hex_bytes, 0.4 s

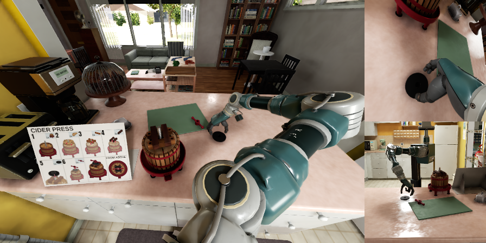R 216 534 506, 21 98 -3, -97 22 11, 68, tips 15 5 124, 23 88 125, 6 88 125, -10 40 66, -21 39 60. Base. Head -61 41. Camera 592, 0 66 75, 100 0 0

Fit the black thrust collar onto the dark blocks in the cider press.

7F98239307DF72280D497800800800800800800800800800800800800800800800800800800800800
